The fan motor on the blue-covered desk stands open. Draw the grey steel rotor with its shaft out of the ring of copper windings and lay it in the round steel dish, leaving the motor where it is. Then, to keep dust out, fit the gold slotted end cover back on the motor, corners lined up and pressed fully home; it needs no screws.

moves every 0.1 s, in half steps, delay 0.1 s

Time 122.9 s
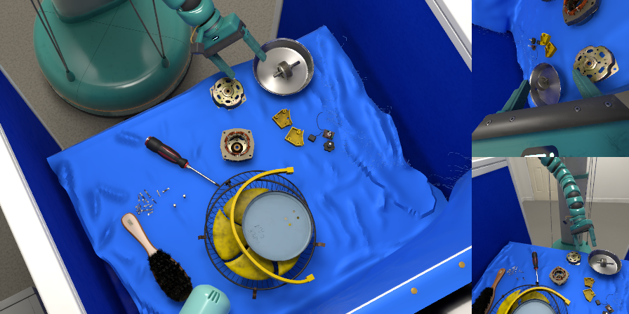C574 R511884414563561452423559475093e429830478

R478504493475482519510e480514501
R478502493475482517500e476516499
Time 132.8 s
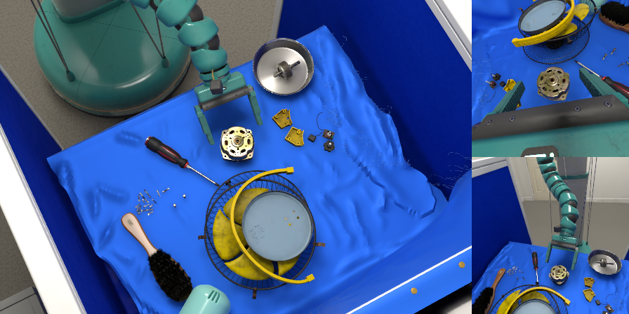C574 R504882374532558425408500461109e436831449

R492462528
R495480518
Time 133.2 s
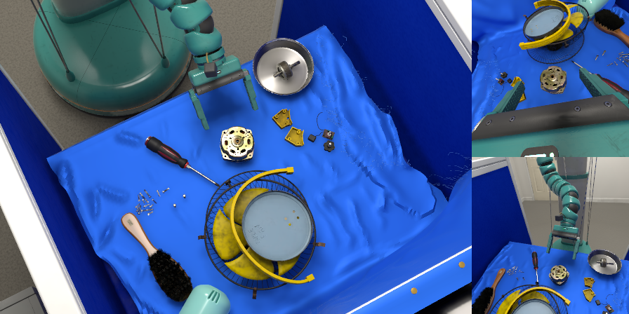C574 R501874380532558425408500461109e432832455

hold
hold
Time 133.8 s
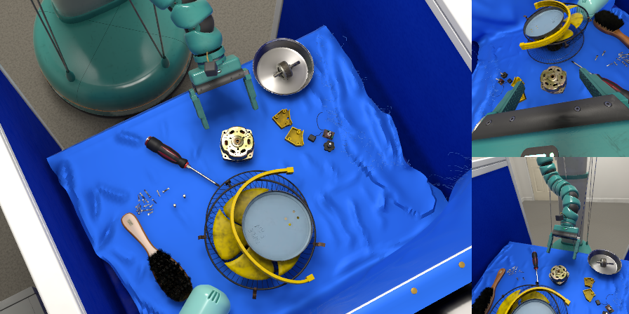C574 R502874380532558425408500461109e432832455

hold
hold
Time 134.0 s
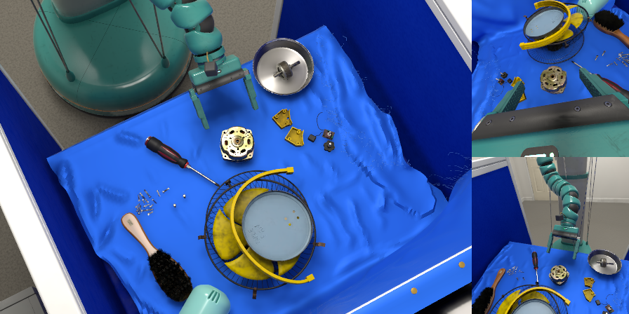C574 R502874380532558425408500461109e432832455

done
